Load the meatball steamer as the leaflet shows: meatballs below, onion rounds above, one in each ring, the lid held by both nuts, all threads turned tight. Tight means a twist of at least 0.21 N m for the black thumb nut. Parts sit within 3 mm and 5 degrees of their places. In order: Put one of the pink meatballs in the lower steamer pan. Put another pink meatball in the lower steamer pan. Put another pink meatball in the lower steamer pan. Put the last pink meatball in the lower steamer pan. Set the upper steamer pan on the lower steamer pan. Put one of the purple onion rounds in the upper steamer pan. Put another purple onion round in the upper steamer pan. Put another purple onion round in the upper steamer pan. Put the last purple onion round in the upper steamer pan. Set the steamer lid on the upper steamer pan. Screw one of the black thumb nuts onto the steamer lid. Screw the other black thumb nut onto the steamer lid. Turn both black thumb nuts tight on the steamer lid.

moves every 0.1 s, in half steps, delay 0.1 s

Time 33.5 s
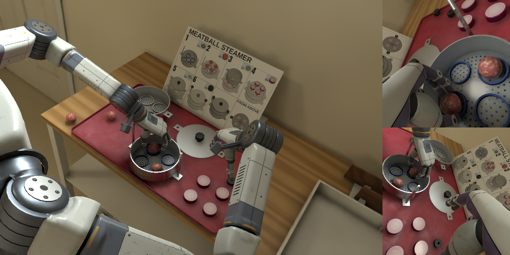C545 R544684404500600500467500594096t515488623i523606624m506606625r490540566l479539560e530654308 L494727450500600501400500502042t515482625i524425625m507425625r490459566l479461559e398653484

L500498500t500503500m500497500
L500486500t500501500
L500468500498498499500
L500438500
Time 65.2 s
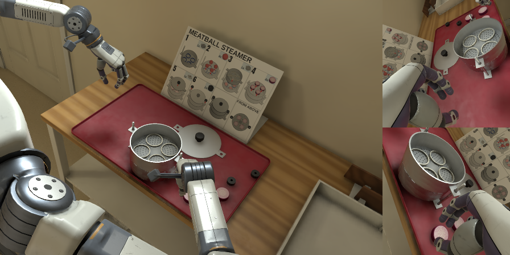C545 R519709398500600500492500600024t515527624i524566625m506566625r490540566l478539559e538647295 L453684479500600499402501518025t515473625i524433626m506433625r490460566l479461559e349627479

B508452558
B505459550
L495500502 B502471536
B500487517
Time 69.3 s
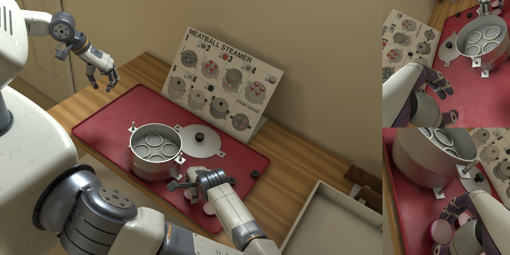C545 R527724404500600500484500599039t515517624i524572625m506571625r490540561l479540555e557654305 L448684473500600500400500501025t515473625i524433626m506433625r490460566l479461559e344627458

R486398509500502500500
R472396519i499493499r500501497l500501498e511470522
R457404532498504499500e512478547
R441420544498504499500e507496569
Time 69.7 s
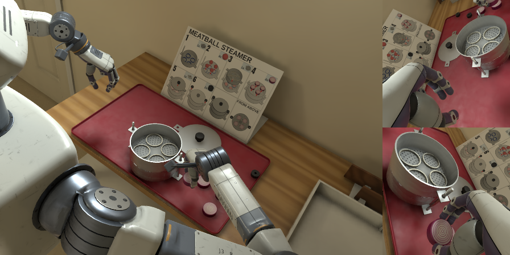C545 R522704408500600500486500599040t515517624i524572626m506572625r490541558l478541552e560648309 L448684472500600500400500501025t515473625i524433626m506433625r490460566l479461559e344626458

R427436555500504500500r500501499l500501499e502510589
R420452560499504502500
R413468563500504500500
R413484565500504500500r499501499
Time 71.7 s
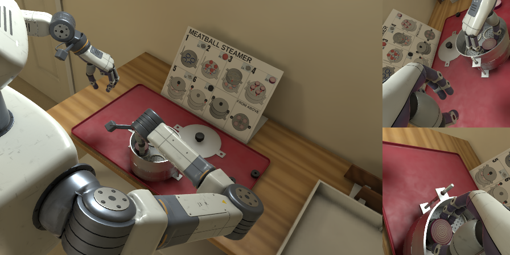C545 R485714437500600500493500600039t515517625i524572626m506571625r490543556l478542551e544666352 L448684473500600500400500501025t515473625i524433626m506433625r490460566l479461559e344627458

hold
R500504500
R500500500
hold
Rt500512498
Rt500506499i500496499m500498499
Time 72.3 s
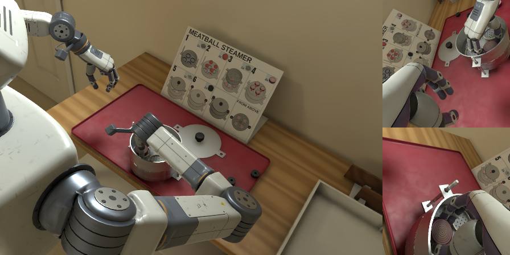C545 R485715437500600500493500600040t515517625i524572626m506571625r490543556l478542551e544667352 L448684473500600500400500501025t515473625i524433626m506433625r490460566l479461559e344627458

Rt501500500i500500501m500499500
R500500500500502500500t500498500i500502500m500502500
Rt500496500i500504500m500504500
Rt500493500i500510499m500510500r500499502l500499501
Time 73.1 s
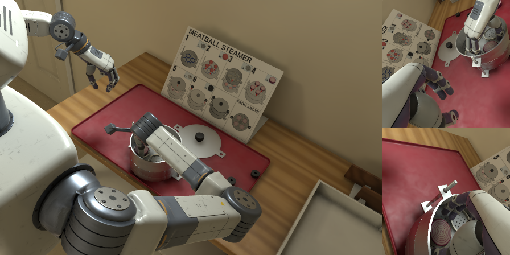C545 R485713437500600500494500600056t516511625i524582626m506582625r490540561l478540555e544667352 L448684473500600500400500501025t515473625i524433626m506433625r490460566l479461559e344627458

R538428488500496500500r500500502
R565430479500496500500m500499500r500500502l500500502
R589450471500494500500r500500502
R605472466r500500502l500500501
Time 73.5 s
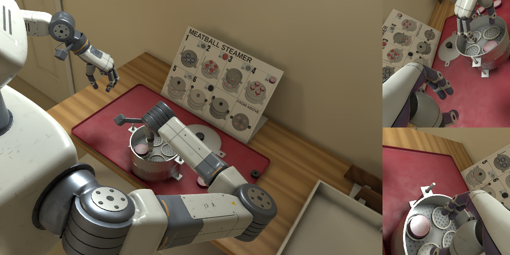C545 R496700433500600500491500600056t515511625i524582626m506582625r490540564l479539558e552657345 L448684473500600500400500501025t515473625i524433626m506433625r490460566l479461559e344627458

R612486465500496500500r500500502l500500501
R610500465500496500500r500500502e530466414
R611512467500496500500e524468418
R609528468500496500500
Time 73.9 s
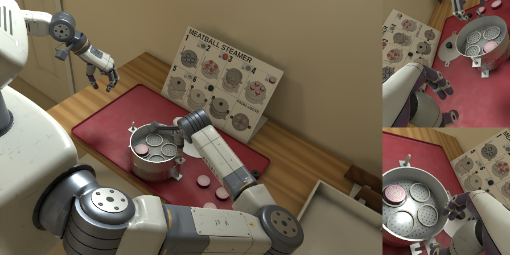C545 R519699426500600500488500599056t515511625i524582626m506582625r490540566l478539559e559650328 L448684473500600500400500501025t515473625i524433626m506433625r490460566l479461559e344626458

R604546468500496500500
R586562472500496500500
R559576481500496500500
R534566491500496500500
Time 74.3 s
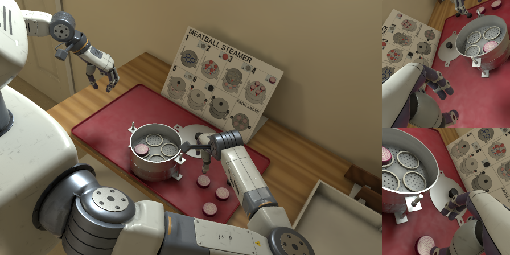C545 R536711420500600500485500599055t515511625i524582626m506582625r490540566l478539559e559651317 L448684472500600500400500501025t515473625i524433626m506433625r490460566l479461559e344626458

R513536496
hold
hold
R500500500
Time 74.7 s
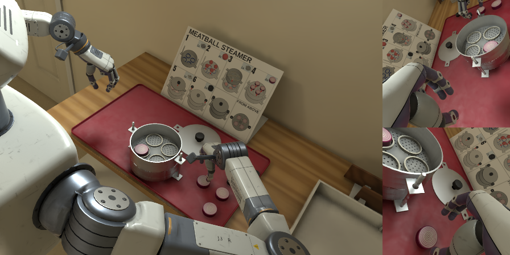C545 R538716420500600500484500599055t515511625i524582626m506582625r490540566l478539559e559652317 L448684473500600500400500501025t515473625i524433626m506433625r490460566l479461559e344626458

R500506500
R500534500
R500564500
R500572500
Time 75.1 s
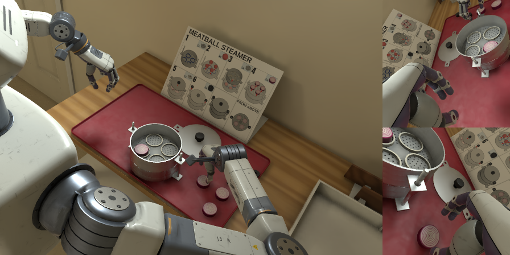C545 R538722420500600500484500599055t515511625i524582626m506582625r490540566l478539559e558655318 L448684473500600500400500501025t515473625i524433626m506433625r490460566l479461559e344626458

R500556500
R500530500
hold
hold
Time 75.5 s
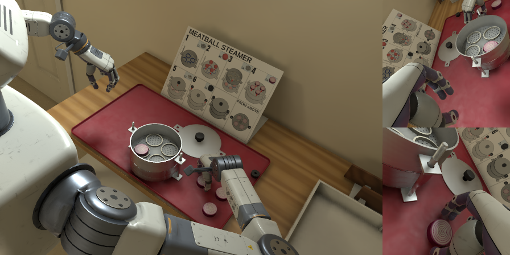C545 R538729420500600500484500599055t515511625i524582626m506582625r490540566l478539559e557658319 L448684473500600500400500501025t515473625i524433626m506433625r490460566l479461559e344626458

hold
Rt500511500i500489500m500489500
hold
Rt500502500i499499500m500499500
Rt500507499i499498499m500498499r500500498l501501499
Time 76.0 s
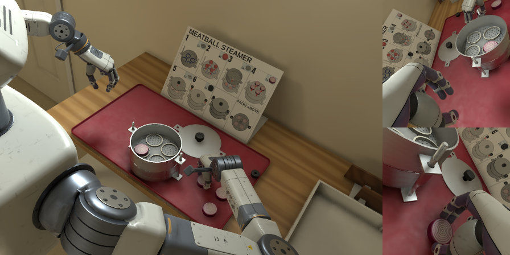C545 R538729420500600500484500599042t515517625i524575626m506574626r490540566l478539559e557658319 L448684473500600500400500501025t515473625i524433626m506433625r490460566l479461559e344626458

Rt500512498i499495499m500496499r500500497l501501497
Rt500512498i500493499m500493499
R500490500t501511498i500493499m500493499r500500497l501500497
R500472500t501512498i499493499m500493498r500500497
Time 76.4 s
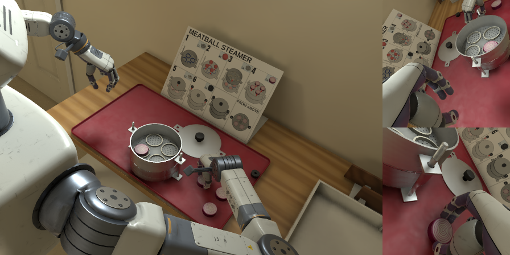C545 R538729420500600500484500599039t515520625i524574626m506574625r490540563l479540556e557658318 L448684473500600500400500501025t515473625i524433626m506433625r490460566l479461559e344626458

R497444501500498500500l500500498e511472497
R491414504500494500500r500500497l500500498e515460497
R479398514500492500500e514460507
R463396524500490500500r500501497l500501498
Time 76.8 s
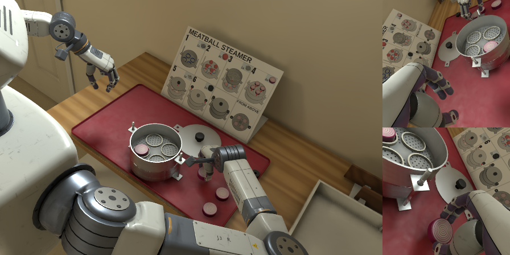C545 R536714421500600500481500598039t515519625i524574626m506573625r490540559l479540554e559651318 L448684472500600500400500501025t515473625i524433626m506433625r490460566l479461559e344627458

R445410537500490500500
R429428547500490500500
R417450556498490499500r500501499l500501499
R410472562498490499500
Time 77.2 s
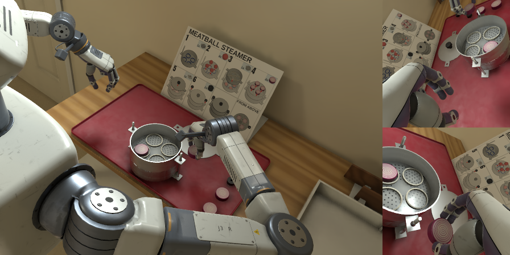C545 R520698431501600500473500596039t515519625i524574626m506573625r490541557l478541552e559649330 L448684472500600500400500501025t515473625i524433626m506433625r490460566l479461559e344626458

R414500557499490502500e479508584
R426530548499490502500r499501499l500501499e476518569
R452536532500492500500
R477524515
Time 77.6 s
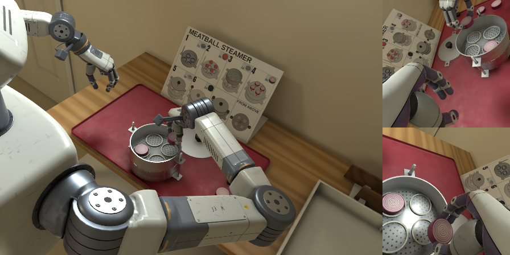C545 R508702440500600499467501594039t515519625i524574626m506573625r490542556l478542551e555652344 L448684473500600500400500501025t515473625i524433626m506433625r490460566l479461559e344627458

hold
R501500498502500501500
hold
R500500500
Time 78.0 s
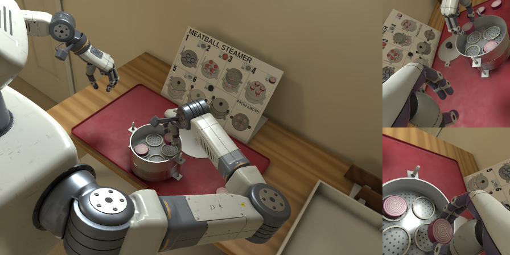C545 R508702440500600500467500594039t515519625i524574626m506573625r489542556l478542551e554653345 L448684472500600500400500501025t515473625i524433626m506433625r490460566l479461559e344627458

R499506502
R500532500
R501560498
R501564498
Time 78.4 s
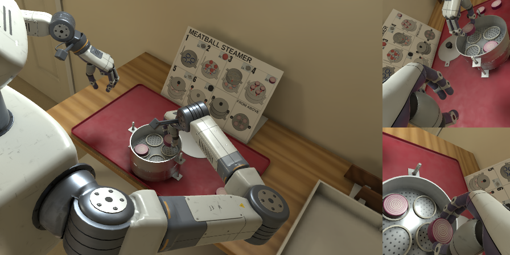C545 R507708440500600500467500594039t515519625i524574626m506573625r489542556l478542551e553655344 L448684473500600500400500501025t515473625i524433626m506433625r490460566l479461559e344627458

R500550500
R500526500
hold
hold
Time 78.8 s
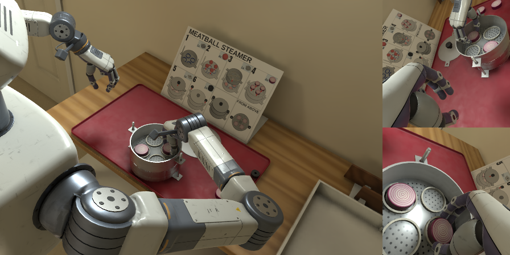C545 R507715440500600500467500594039t515519625i524574626m506573625r489542556l478542551e552659344 L448684473500600500400500501025t515473625i524433626m506433625r490460566l479461559e344627458

Rt501509498i500495499m500495499
R500500500500502500500t500503500i500498500m500498500
Rt500499500i500501500m500501500
R500500500500502500500t500497500i500504500m500503500
Rt500496500i500506500m500505500
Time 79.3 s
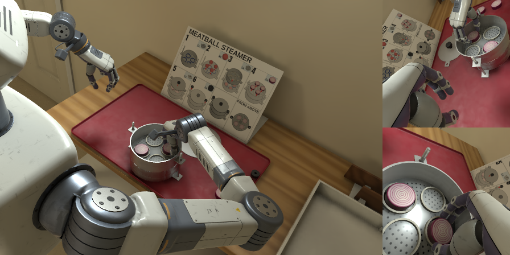C545 R508715440500600500468500595043t515517625i524576626m506575625r489542556l478542551e552659344 L448684473500600500400500501025t515473625i524433626m506433625r490460566l479461559e344627458

R500496500t500493500i500507500m500508500r500500503l501498503
R500482500t500495500m500506500r500499504l501497504
R501460498500496500500i500502500m500503500r500500505l500499504
R506432492500490500500r500500504l500499502
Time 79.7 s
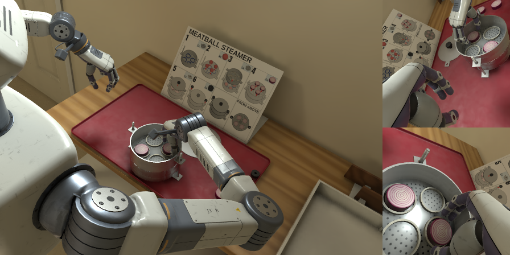C545 R507713440500600500468500595055t515511625i524582626m506582625r490542560l478540554e553657344 L448684473500600500400500501025t515473625i524433626m506433625r490460566l479461559e344627458

R514412482500484500500r500500503l500500502
R533420458500476500500t500501500
R551442432500468500500r500500502l501500502e532452433
R564468416500466500500r500500502
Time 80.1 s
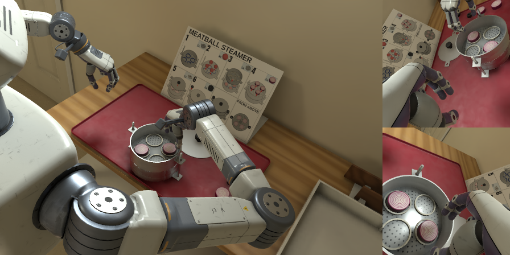C545 R512697434500600500456500590055t515511625i524582626m506582625r490542563l478540556e558648336 L448684473500600500400500501025t515473625i524433626m506433625r490460566l479461559e344627458

R566484410500466500500l500500502
R569500410497464501500r500499501l500500502
R569510410497464501500
R567526413499464502500r500499501
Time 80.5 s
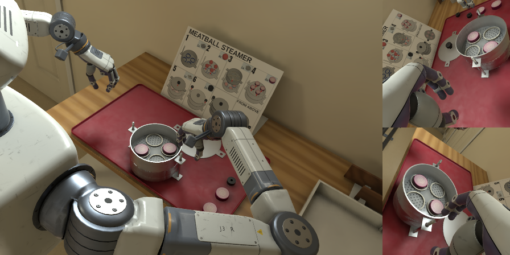C545 R525694416500600500435500576055t515512625i524582626m506582625r490541565l478539559e561645318 L448684472500600500400500501025t515473625i524433626m506433625r490460566l479461559e344627458

R564536416500464500500
R561554421498464499500
R553568433498466499500
R538580452498468499500
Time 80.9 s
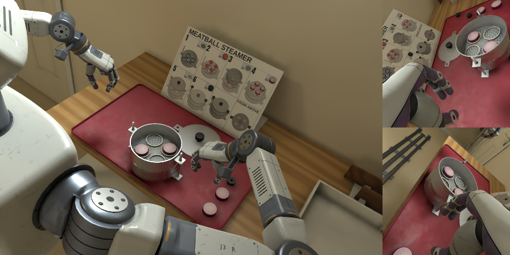C545 R538703399500600501418500558055t515512625i524582626m506582625r490540566l478539559e560646307 L448684472500600500400500501025t515473625i524433626m506433625r490460566l479461559e344627458

R523580469500472500500e496518507
R509554487500482500500e498512513
R504522497
hold
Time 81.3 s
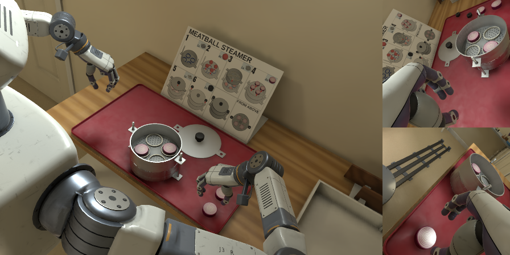C545 R542716394500600501410500544055t515512625i524582626m506582625r490540566l478539559e559649308 L448684473500600500400500501025t515473625i524433626m506433625r490460566l479461559e344626458

hold
hold
R501534498
R501566498
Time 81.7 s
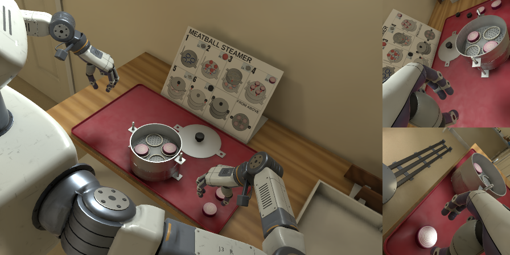C545 R542716394500600501410500544055t515512625i524582626m506582625r490540566l478539559e559650308 L448684473500600500400500501025t515473625i524433626m506433625r490460566l479461559e344626458

R499572497
R500554500
R500530500
hold
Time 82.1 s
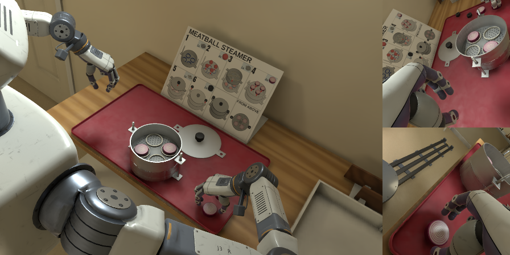C545 R542729393500600500410500544055t515512625i524582626m506582625r490540566l478539559e558655310 L448684473500600500400500501025t515473625i524433626m506433625r490460566l479461559e344626458

hold
hold
Rt500511500i500489500m500489500
Rt500504500i500498500m500498500
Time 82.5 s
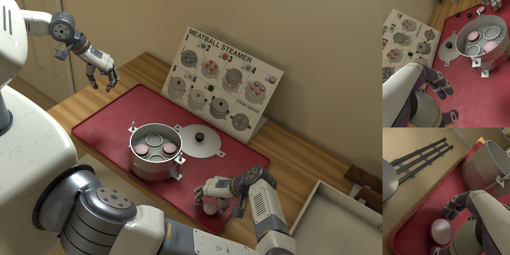C545 R542729393500600500410500544045t515517625i524577626m506577626r490540566l478539559e558655310 L448684473500600500400500501025t515473625i524433626m506433625r490460566l479461559e344626458

Rt500503500i500497500m500496500
Ri500498500m500499500
Rt500505499i499494499m500495499
Rt500510499i499493499m500494499r500500497l501500498
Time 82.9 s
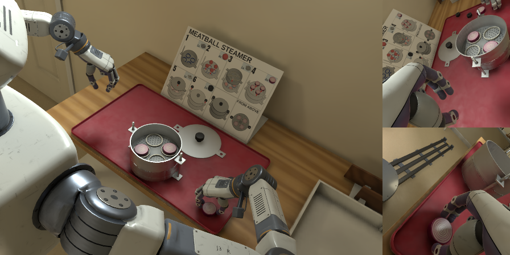C545 R542729393500600500410500544042t515518625i524575626m506575625r490540566l478539559e558655310 L448684473500600500400500501025t515473625i524433626m506433625r490460566l479461559e344626458

Rt500502500i500498500m500499500r500500501l501500500
Rt500505499i500497499m500498499r501500500
Rt501510498i500495499m500496499r500500498l500500498
Rt501512498i499494499m500495499
R500490500500498500500r500500497l501500497
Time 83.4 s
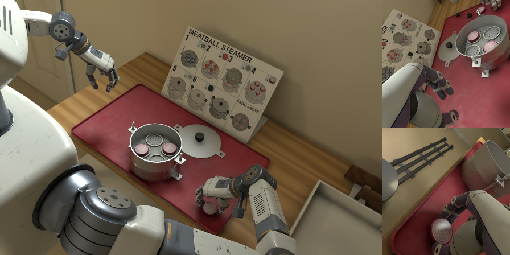C545 R542729393500600500410500544040t515519624i524574625m507574625r490540564l479540558e558655310 L448684473500600500400500501025t515473625i524433626m506433625r490460566l479461559e344626458

R500470500500494500500t501512498i499493499m500495499r500500497l501501498
R495440506500488500500l501501498
R485412517500480500500r500500497l500500498
R473400531498476499500l500500498e512470538
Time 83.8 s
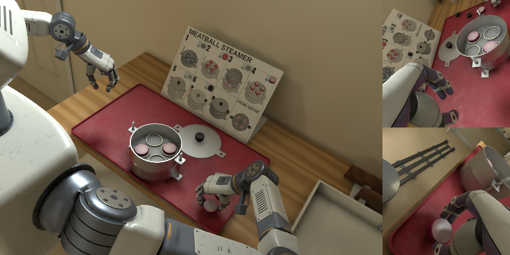C545 R541718395500600501407500536040t515519624i524574625m507574625r490540560l479540554e559651311 L448684472500600500400500501025t515473625i524433626m506433625r490460566l479461559e344626458

R461404545498474499500r500501497l500500498e510474555
R449416559499472502500e505484574
R442430569499472502500l500501498e497492589
R437444575500474500500r500501498e491494601
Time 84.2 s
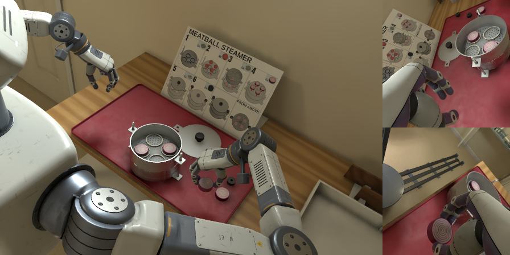C545 R533702404500600500402500520040t515519624i524574625m507574625r490541558l479540552e560648325 L448684473500600500400500501025t515473625i524433626m506433625r490460566l479461559e344626458

R432456580498474499500e483494608
R428466584498472499500e473494614
R424474587500472500500r499502499l500501500e462496618
R424486587500472500500e451498617
